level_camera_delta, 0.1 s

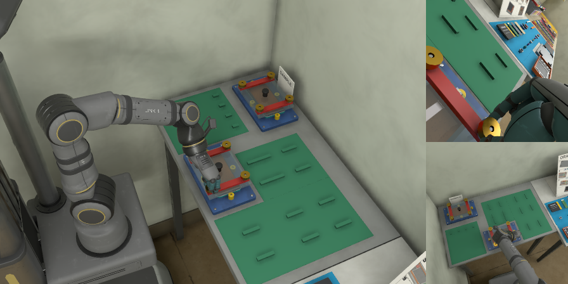R -8 1063 785, 0 100 0, 50 0 -86, 9, tips 9 24 104, 14 53 105, 5 38 53. Base. Camera 1923, 0 75 66, 100 0 0

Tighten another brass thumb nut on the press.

R499500500500506500491t515537480i506465479m500500500 B500500500
